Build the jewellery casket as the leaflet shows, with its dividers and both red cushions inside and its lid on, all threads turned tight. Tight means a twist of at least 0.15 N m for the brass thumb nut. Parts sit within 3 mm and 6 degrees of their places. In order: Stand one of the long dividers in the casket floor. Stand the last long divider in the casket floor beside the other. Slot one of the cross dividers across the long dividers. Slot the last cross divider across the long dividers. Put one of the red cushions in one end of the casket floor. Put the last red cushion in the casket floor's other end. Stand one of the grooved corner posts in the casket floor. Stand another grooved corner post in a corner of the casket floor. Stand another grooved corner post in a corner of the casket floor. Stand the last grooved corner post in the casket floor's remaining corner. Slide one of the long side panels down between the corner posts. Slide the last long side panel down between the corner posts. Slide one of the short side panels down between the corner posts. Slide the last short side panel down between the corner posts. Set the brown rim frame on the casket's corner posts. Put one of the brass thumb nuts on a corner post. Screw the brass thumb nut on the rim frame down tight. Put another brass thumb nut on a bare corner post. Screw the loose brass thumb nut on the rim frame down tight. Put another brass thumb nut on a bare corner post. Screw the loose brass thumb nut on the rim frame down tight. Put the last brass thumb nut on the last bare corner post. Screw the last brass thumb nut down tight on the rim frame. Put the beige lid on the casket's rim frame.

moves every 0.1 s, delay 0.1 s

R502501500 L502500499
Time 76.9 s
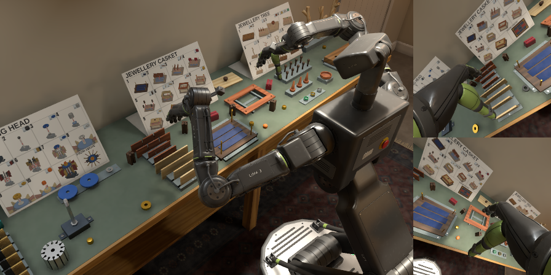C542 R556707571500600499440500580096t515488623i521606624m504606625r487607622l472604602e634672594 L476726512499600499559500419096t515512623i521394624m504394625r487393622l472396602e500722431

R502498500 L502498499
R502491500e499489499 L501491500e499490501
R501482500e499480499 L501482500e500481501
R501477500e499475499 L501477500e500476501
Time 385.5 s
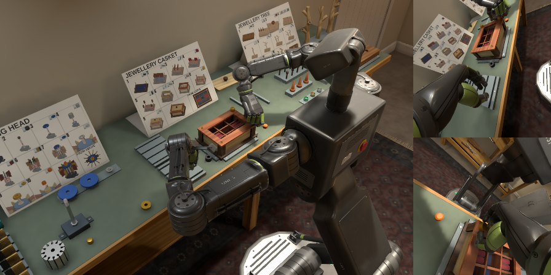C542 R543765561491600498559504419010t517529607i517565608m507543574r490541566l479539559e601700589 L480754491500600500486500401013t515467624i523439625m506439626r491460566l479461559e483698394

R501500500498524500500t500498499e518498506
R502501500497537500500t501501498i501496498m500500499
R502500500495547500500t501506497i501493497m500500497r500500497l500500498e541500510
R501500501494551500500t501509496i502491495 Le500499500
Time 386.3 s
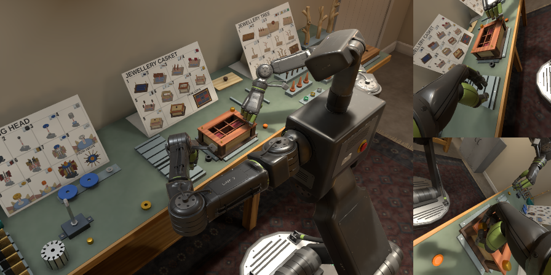C542 R543765561491600499446494416008t517531606i518563608m507543570r490541562l479539556e630698594 L480754491500600500486500401013t515467624i523439625m506439626r491460566l479461559e483699394

R500500500496530501500
R500500500497526500500m500500497r500501497l500500498e504476498
R500500500497524500500
R500500500498522500500m500500497r500501498l500501498e494468497
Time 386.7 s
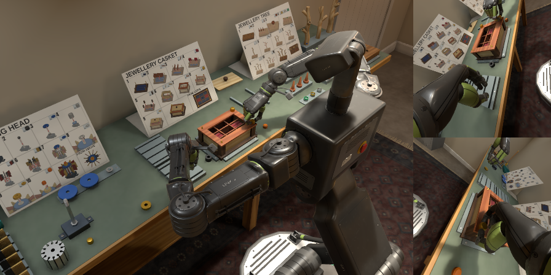C542 R543765561491600499414492450007t517531606i518563609m507544566r490541559l479540554e633688593 L480753491500600500486500401013t515467624i523439625m506439626r491460566l479461559e483699394

R500500499497519500500e494476497
R501500498497518500500m500501498r499501498
R501500498497518500500l500501499
R501501499498518500500
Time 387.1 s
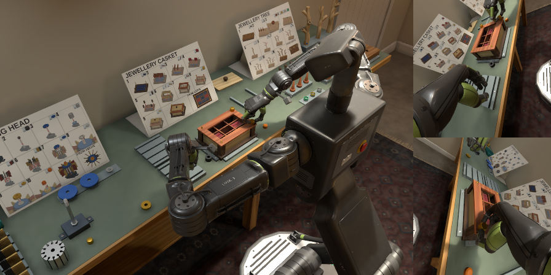C542 R543765561491600498403491476008t516531606i518563609m507544564r490542557l479541552e634686593 L480754491500600500486500401013t515467624i523439625m506439626r491460566l479461559e483699394

R502501499498520500500
R502501499497529499500
R501501500496539499500e494524501 Le500499500
R501502500496546500500
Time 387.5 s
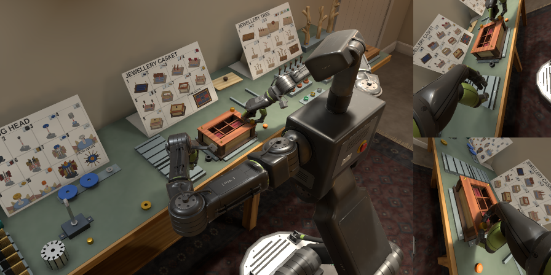C542 R542765561492600498403492522008t516531606i518563609m507544563r490542556l478541551e635697593 L480754491500600500486500401013t515467624i523439625m506439626r491460566l479461559e483699394

R501502500495550500500e466519500
R501502500495552499500
R501502500495553499500e448513495
R501502500495553499500
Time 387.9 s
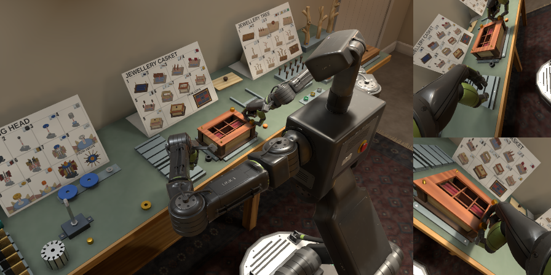C542 R542765561490600498436496577008t517531606i518563608m507544563r490542556l478541551e618705592 L480754491500600500486500401013t515467624i523439625m506439626r491460566l479461559e483699394

R502502500495553498500e450511488
R502502499495546498500e457495489
R502502499496537498500e464480490
R502502499497524498500t503507497m500501499r500501500e478482494
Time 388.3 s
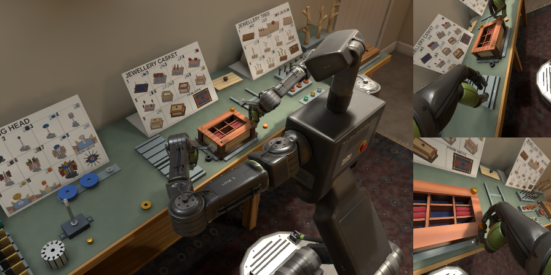C542 R542765562490599498502502600008t516530607i518563608m507544563r490542556l478541551e600704588 L480754491500600500486500401013t515467624i523439625m506439626r491460566l479461559e483699394

R502502499499510499500
hold
hold
hold
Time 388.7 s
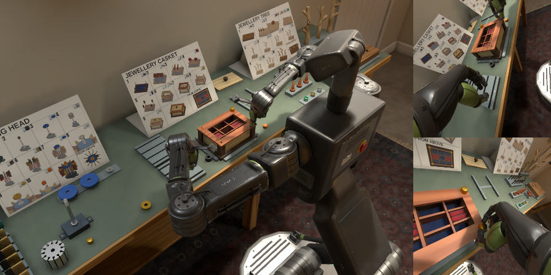C542 R542765562490599499517503599009t518530607i518562607m507545562r490543556l478541551e598703587 L480754491500600500486500401013t515467624i523439625m506439626r491460566l479461559e483699394

hold
Re502509500
Re504517500
Rt501504498i501495498e503516499
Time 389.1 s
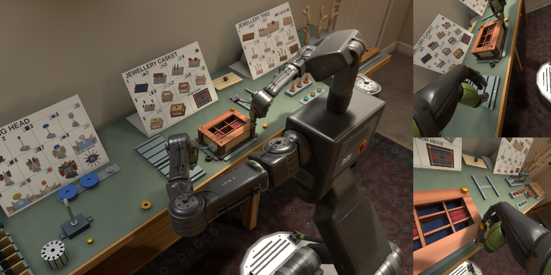C542 R542765562490599498517503599009t518530607i518562607m507545562r490543556l478541551e599706587 L480754491500600500486500401013t515467624i523439625m506439626r491460566l479461559e483699394

R502502499500499499500t500501500i500499500
R502502499500493499500t500498500i500502500
R502502500501483500500t500496501i500503500
R502501500503471501500
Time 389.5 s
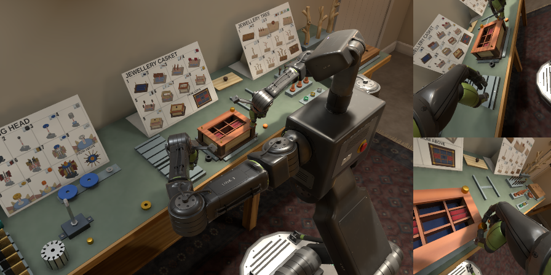C542 R542765561491600498509503600011t518529607i518564608m507545562r490543556l478541551e601707588 L480754491500600500486500401013t515467624i523439625m506439626r491460566l479461559e483699394

R501500500504458501500t500498500e530482511
R501500500505451501500t499500499i499501500m500499505r500498503l500499501
R501500501505449501500i499501500m500499506r500497504l501498505
R501500500505448501500m500500506r500498507e551482508
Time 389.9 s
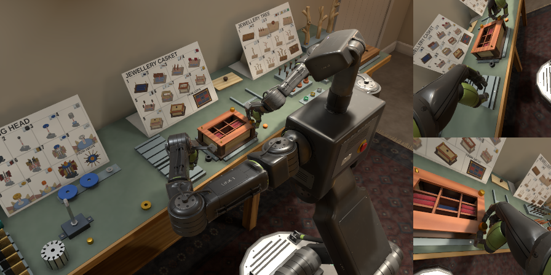C542 R542765561492600498441497581014t518527607i518566608m507544566r490541559l478540553e617701593 L480754491500600500486500401013t515467624i523439625m506439626r491460566l479461559e483699394

R502500500505447502500m500500506l500499503
R502500500505448502500m499499505r500500504l500500502e542479500
R501500500504450502500m499499504l500500502
R500500500503457502500r500500502
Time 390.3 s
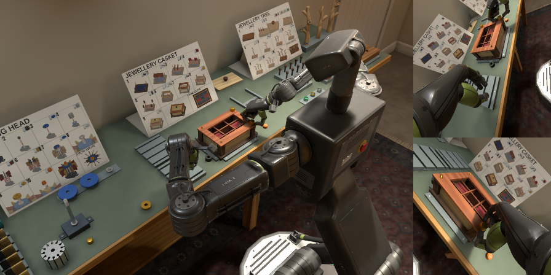C542 R543766561492600499402492516013t517527607i517567608m506544573r490540564l478539557e633693593 L480754491500600500486500401013t515467624i523439625m506439626r491460566l479461559e483698394

R500499501502473502500m500500501l501500502
R500499501501486501500r500500501
R501500500501490500500
R501501500501491500500l500500501
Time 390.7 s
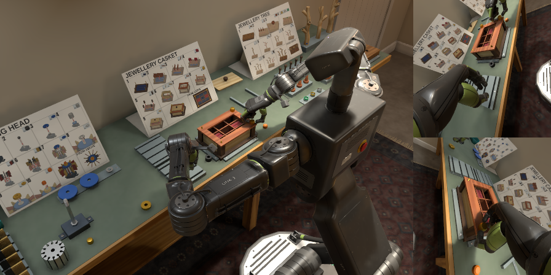C542 R543765561491600498401491485013t517527607i518567608m506543574r490540566l479539559e633685593 L480754491500600500486500401013t515467624i523439625m506439626r491460566l479461559e483698394

R500501500500492501500
R500501499500491501500m500500501e487476495
R501500499501491500500
R502501499501491499500e482472492
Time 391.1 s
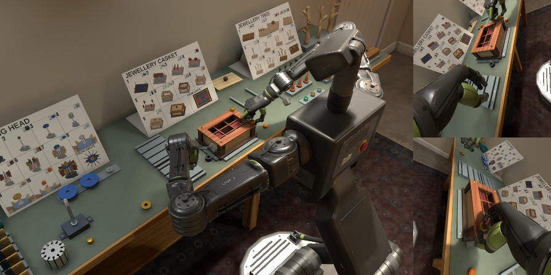C542 R543765561491600498404491472013t517527607i517567608m506543574r490540566l479539560e627676591 L480754491500600500486500401013t515467624i523439625m506439626r491460566l479461559e483699394

R501501500501491500500e484477493
R499501501502492501500
R499501501502492501500
R502502500501486500500
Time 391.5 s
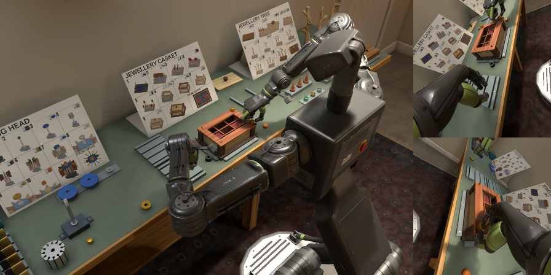C542 R542765561491600499408491462013t517527607i517567608m506543574r490540566l479539560e626676591 L480754491500600500486500401013t515467624i523439625m506439626r491460566l479461559e483699394

R503501500502478500500e523552509
R503501500503473500500e515548506
R502501500503471501500 Le500499500
R501501500504463501500
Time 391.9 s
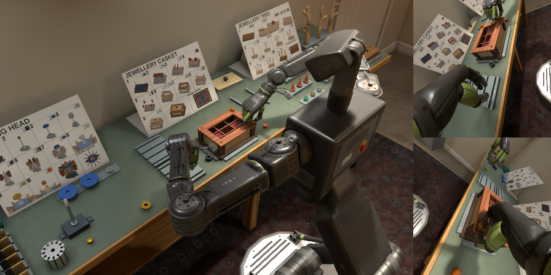C542 R543765561491600498426492433013t517527606i517567608m506543574r490540566l479539560e632695593 L480753491500600500486500401013t515467624i523439625m506439626r491460566l479461559e483698394

R501503498505453501500
R500499499505448501500
R501501499505448501500e456503496
R501501499506448501500
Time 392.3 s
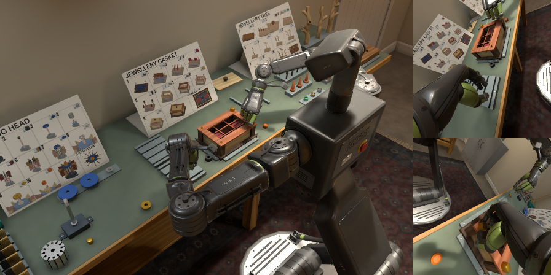C542 R543765561490600498485496401013t517527606i517567608m506543574r490540566l479539560e617701593 L480754491500600500486500401013t515467624i523439625m506439626r491460566l479461559e483699394

R502501499506449500500e456495491
R501501500505458500500 Le500498500
R501501501505468500500
R501500501503482500500
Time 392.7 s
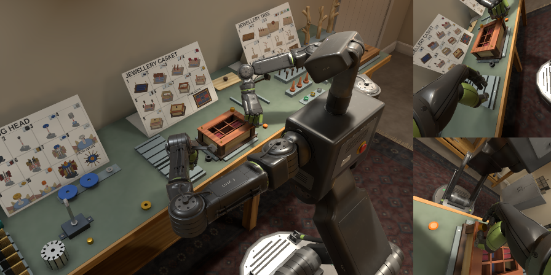C542 R543765561491600497550502414013t517527606i517567608m506543574r490540566l479539560e602699589 L480753491500600500486500401013t515467624i523439625m506439626r491460566l479461559e483698394

hold
hold
hold
hold
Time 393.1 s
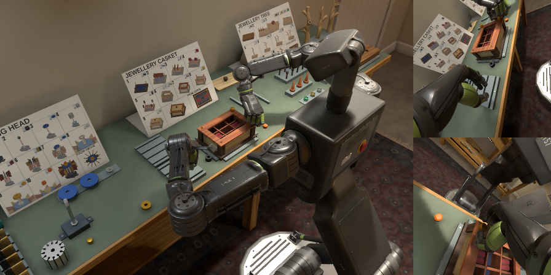C542 R543765561491600498559503419013t517527606i517567608m506543574r490540566l479539560e601700589 L480754491500600500486500401013t515467624i523439625m506439626r491460566l479461559e483699394

hold
hold
R501501500t500505500i500495500
R501501500500503501500
R501501500499513500500i500495500
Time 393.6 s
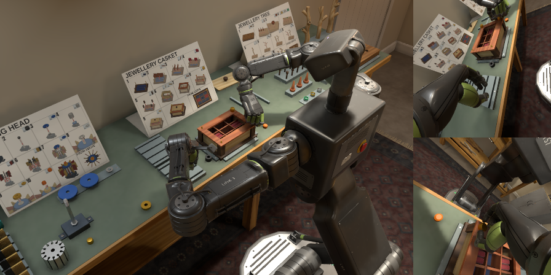C542 R543765561491600498557504418009t517529607i518564608m506543574r490540566l479539560e601700589 L480754491500600500486500401013t515467624i523439625m506439626r491460566l479461559e483699394

R501501499498525500500t500498500i500499500
R502501499496537500500t501502498i501497498m500500499l500500499
R502501500495547500500t501506497i501494497m500500497r500500497l501500497e539501509
R501500501495551500500t501509496i502492496 Le500500500
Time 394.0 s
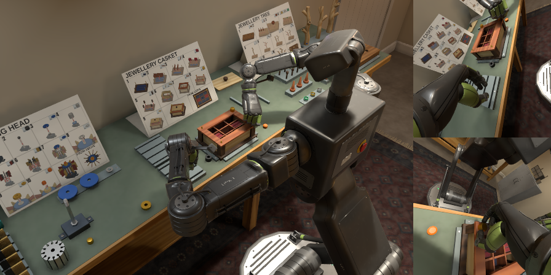C542 R543765561491600499500499400008t517530606i518562607m506543572r490540564l479539558e613701592 L480753491500600500486500401013t515467624i523439625m506439626r491460566l479461559e483698394

R501500501494552500500m500500497r500500497e545493506
R501500501494552500500t501509497i501490496m500500497r500500497l501500498
R501499501495550500500i501490496m500500497l501500498
R501499500496540500500m500500497r500500497l500500498
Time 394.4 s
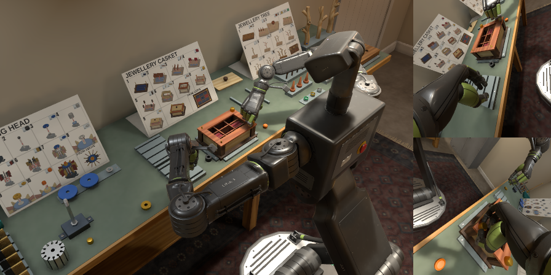C542 R543766561492600499438494422007t517531606i518562608m506543569r490540561l479539555e630698594 L480754491500600500486500401013t515467624i523439625m506439626r491460566l479461559e483700393

R500500501497530501500m500500497r500500497l500500498e513479499
R500500501497525501500
R500500500497523501500t501505498i501493496m500500497r500501497l500501498e500473498
R501500499497522500500t500503499i500495497m500500497l500501498
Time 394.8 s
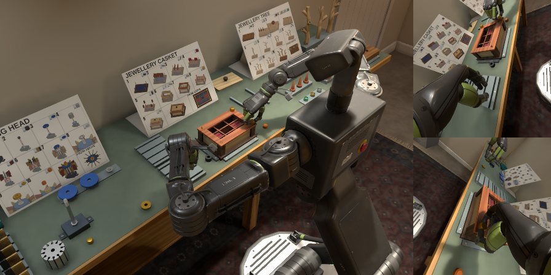C542 R542766561491600498412491453007t518531606i518562608m506544566r490540558l479540553e633689593 L480754491500600500486500401013t515467624i523439625m506439626r491460566l479461559e483699394

R501500499498520500500i501495497m500501498
R501500498497519500500m500501499r500502499l500501499e503499499
R501501498497519499500t501503498i501494497
R501501499498520499500t501504498m500501499
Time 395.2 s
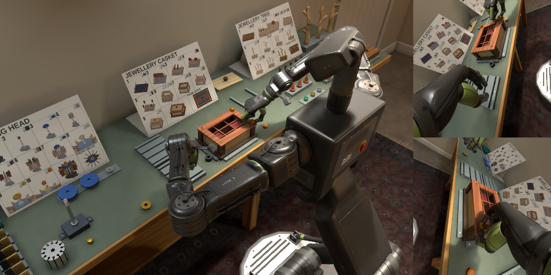C542 R542766561492600498402491485008t517531606i518562608m506544564r490542556l478541551e634688593 L480754491500600500486500401013t515467624i523439625m506439626r491460566l479461559e483699394

R501501499498523500500t502506498i502492496l500501500
R502501500497532500500t502507497i502491495r499501499
R501501500496542499500t502508497i502490495e491525501
R501501500496548499500t502508496i501490494
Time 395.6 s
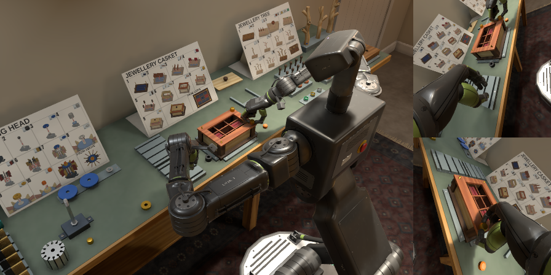C542 R542766561491600498404492527008t517531606i518562608m506545563r490543556l478542551e634699593 L480754491500600500486500401013t515467624i523439625m506439626r491460566l479461559e483699394

R501501500495551499500e461518499
R501501500495553499500e451514497
R501502500495553499500
R502502499495553499500e450516490
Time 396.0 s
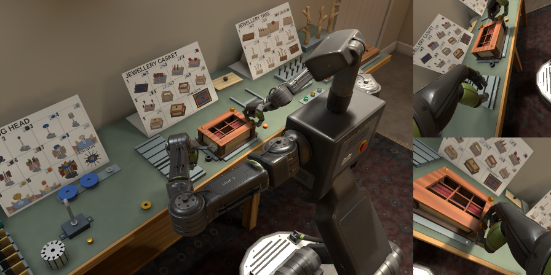C542 R542765561490599497458498591008t518531607i518562607m506545563r490543556l478542551e616707592 L480754491500600500486500401013t515467624i523439625m506439626r491460566l479461559e483699394

R502502499495552498500e451506488
R502502499496543497500e457488489
R502501499497533498500e469481492
R502501499498520499500e482484495
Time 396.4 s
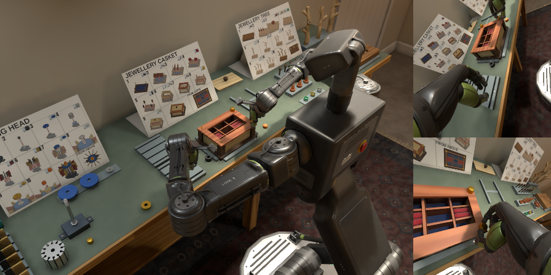C542 R542766562490599498511503599008t518531607i518562607m506545563r490543556l478542551e599705588 L480754491500600500486500401013t515467624i523439625m506439626r491460566l479461559e483699394

hold
hold
Rt500507497i502491497
Rt500508496i502491496
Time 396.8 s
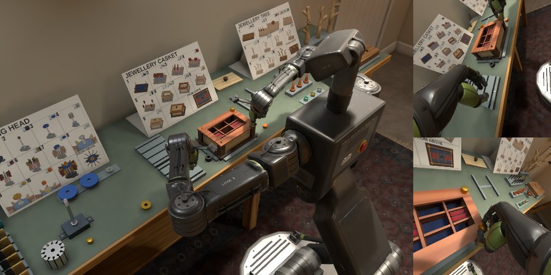C542 R542766562490600498518503598008t518531607i518562607m506545563r490543556l478542551e598703587 L480754491500600500486500401013t515467624i523439625m506439626r491460566l479461559e483699394

Re502508500
Re504515500
Rt500507497e504518499
Rt500503499i500496499
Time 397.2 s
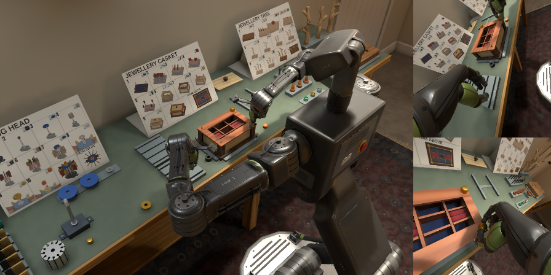C542 R542765562491600498518503598008t518531607i519562607m506545563r490543556l478542551e599709587 L480754491500600500486500401013t515467624i523439625m506439626r491460566l479461559e483699394

R501501499500498500500t500499500i500501500
R501501499501490500500t500497500i500503500
R502501500502479500500t500496501i500503500
R502501500503466501500t500497500
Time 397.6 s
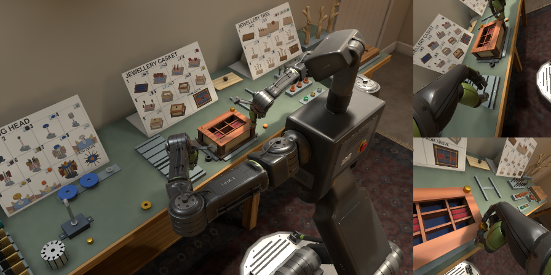C542 R542766561491600498495502600013t518527607i518565607m506545563r490543556l478542551e601708588 L480754491500600500486500401013t515467624i523439625m506439626r491460566l479461559e483699394

R501501500504455501500i500501500m500500501r500500501e534483512
R501500501505450501500t499500499m500499505r500498503l501498503
R501500501505448502500i499501500m500498507r501497504l500499503e549482509
R501500500505448502500m500498508r501497504l501498505
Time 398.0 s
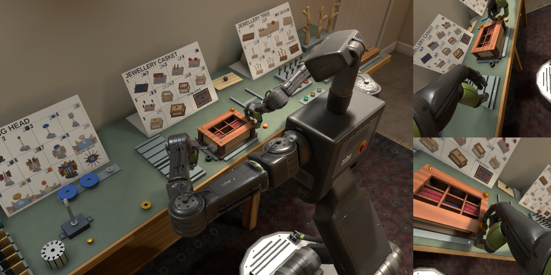C542 R542766561492600498429495570013t518527607i518566607m506543569r490541559l478541554e618701593 L480754491500600500486500401013t515467624i523439625m506439626r491460566l479461559e483699394

R502500500505448502500m500500506r500499505l500499503e548482503
R502500500505449502500r500500505l500500503
R501500500504451501500m500501502l500500502e522473498
R500500500503461502500m500500501r500500502
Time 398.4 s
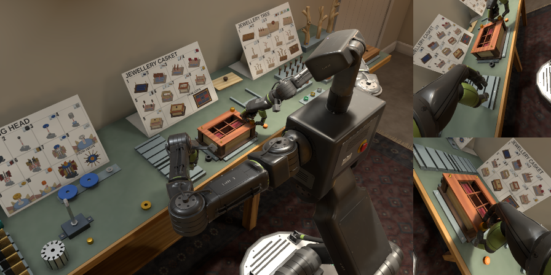C542 R543766560492600498401493511014t517527607i517567608m506544573r490540564l478540557e633693593 L480754491500600500486500401013t515467624i523439625m506439626r491460566l479461559e483699394

R499498501502476502500m500500501r500500502l501500501
R500500501501485501500l501500501e495477498
R501501500501488501500
R501500500501489501500l500499501
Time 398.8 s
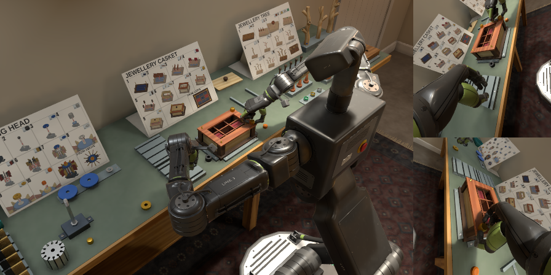C542 R542766561491600498402491482014t517527607i517567608m506544574r490540566l479540559e632684592 L480754491500600500486500401013t515467624i523439625m506439626r491460566l479461559e483699394

R501500499501490500500
R501501498500489500500e479467492
R500501499501489500500e476465490
R498501502503491501500e492490497
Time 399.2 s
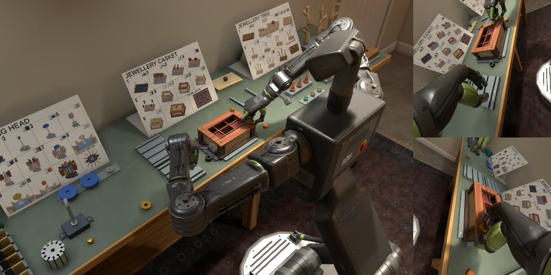C542 R542765561491600498407491465014t517527607i517567608m506544574r490540566l479539560e624673590 L480754491500600500486500401013t515467624i523439625m506439626r491460566l479461559e483699394

R500501502503489500500e518529508
R503502500502482500500
R504501500501476500500e521550508
R502501500502474500500e508543504
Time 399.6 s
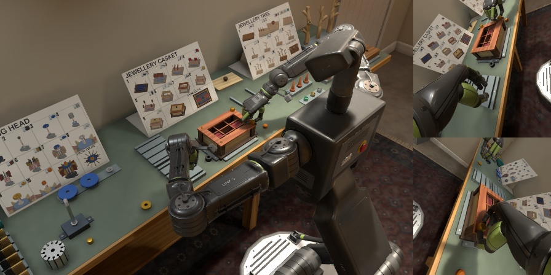C542 R542766561491600498418492444014t517527606i517567608m506544574r490540566l479539560e631689593 L481754491500600500486500401013t515467624i523439625m506439626r491460566l479461559e483699394

R501501500503472501500
R502501499504463501500
R501501499505453501500
R501502499505448500500
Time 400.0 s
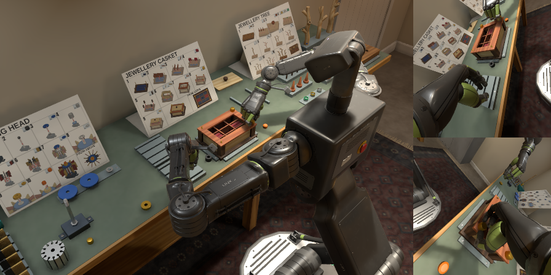C542 R543766561490600498468495405014t517527606i517567608m506544574r490540566l479539560e626700593 L480754491500600500486500401013t515467624i523439625m506439626r491460566l479461559e483699394

R501502499505448500500e454504495
R501501499506448501500
R501501499506450501500e457493491
R502502499505458500500 Le500502500
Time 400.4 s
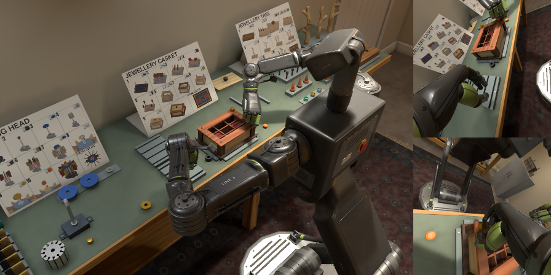C542 R542766561490599497534501406014t517527606i517567608m506544574r490540566l479539560e607701591 L480754491500600500486500401013t515467624i523439625m506439626r491460566l479461559e483699394

R502501500504469500500
R501500501503484500500
hold
hold
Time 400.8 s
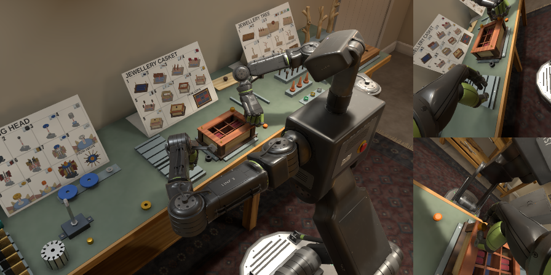C542 R543766561491600498559504419014t517527606i517567608m506544574r490540566l479539560e600699588 L480754491500600500486500401013t515467624i523439625m506439626r491460566l479461559e483699394

hold
hold
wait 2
Rt500505500i500495500
R502501500500503500500
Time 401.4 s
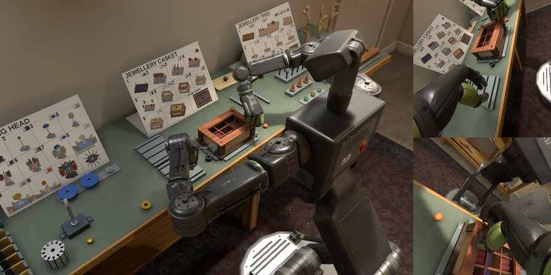C542 R543766561491600498559504419012t517527607i517566608m506544574r490540566l479539560e600699588 L480754491500600500486500401013t515467624i523439625m506439626r491460566l479461559e483699394

R502500500499513500500i501495500
R502500500497525500500t500498500i501495500
R502501500496537500500t500501499i500498499r500500499
R501501501495547500500t501505497i501495497m500500498r500500497l500501498e539503509
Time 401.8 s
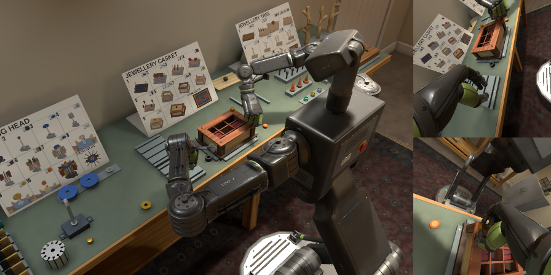C542 R543766561491600498528501404010t517528607i518562608m506544574r490540566l479539560e608701591 L480754491500600500486500401013t515467624i523439625m506439626r491460566l479461559e483699394

R501501501495551500500t501510496i501493496m500500497l501500497
R501500501495552500500i501492495m500500497r500500497l501501497e546494506
R501500501494552500500t501509497i501489495m500500497r500500497l501501497
R500500501494551500500i502489495m500500497r500500497
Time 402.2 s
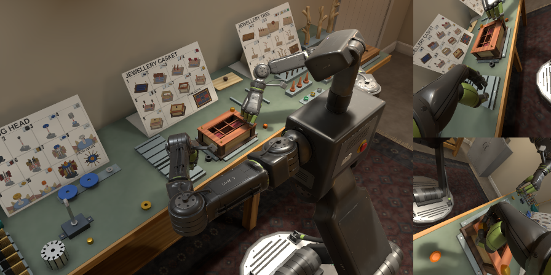C542 R543766561492600499453495412008t517531606i518563608m506544570r490540562l479540556e627700594 L480754491500600500486500401013t515467624i523439625m506439626r491460566l479461559e483700394

R500500501496541501500m500500497r500500497l500500498e524484499
R500500501497530501500m500500497r500500497l500500498e512477499
R500500501497525500500
R500500501497524500500t501506498i502491495m500500497r500501497l500501498
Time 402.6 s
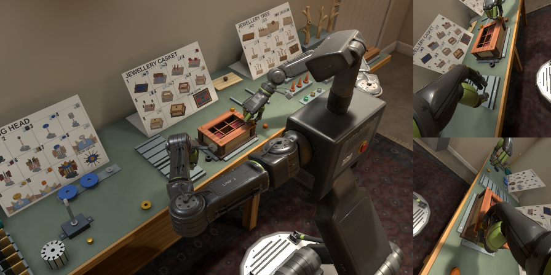C542 R543766561491600498414492450007t518531606i518562609m506544567r491540559l479540553e633692593 L480754491500600500486500401013t515467624i523439625m506439626r491460566l479461559e483698394

R501500499497522500500t500504498i501493496m500500497l500501498e496473497
R501500498497520500500
R502501498497520500500t500503499i501494497m500501498r499501499l500501499
R502501499498520500500r499502500
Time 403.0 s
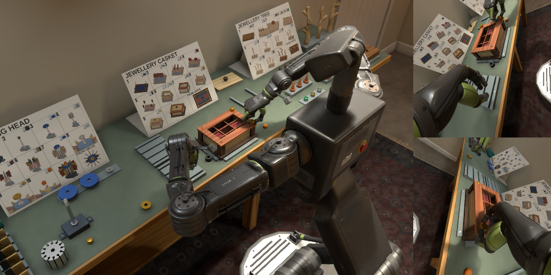C542 R542766561491600498404491475008t517531606i518562609m506544564r490541557l478541551e633687593 L480754491500600500486500401013t515467624i523439625m506439626r491460566l479461559e483699394

R502501500498521500500t501504499i502493496r499502500
R502501499497526499500t501505498i502491495r500502499
R502502500496536499500t501506497e497524501 Le500499500
R502502500496544499500t501507497i501489494
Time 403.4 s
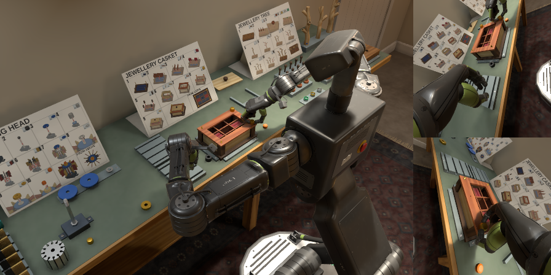C542 R542766561491600497403492524008t517531606i518562609m506545563r490543556l478542551e635697593 L480754491500600500486500401013t515467624i523439625m506439626r491460566l479461559e483699394

R501502500496549499500t501508497
R502502500495552499500i502489494e459519499
R502502500495553499500
R502502500495553498500e447514492
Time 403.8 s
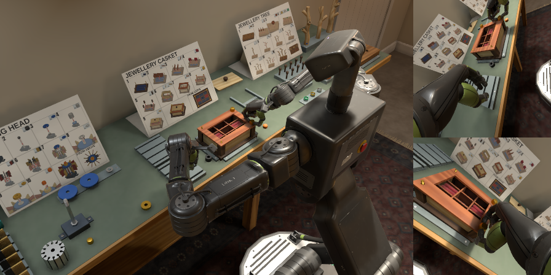C542 R542766561490599497446497584008t517531607i518562608m506545563r490543556l478542551e620706593 L480754491500600500486500401013t515467624i523439625m506439626r491460566l479461559e483699394

R503502500495553498500
R503502499495550498500e454503488
R503502499496541498500e461486490
R503502498497529498500e472479493
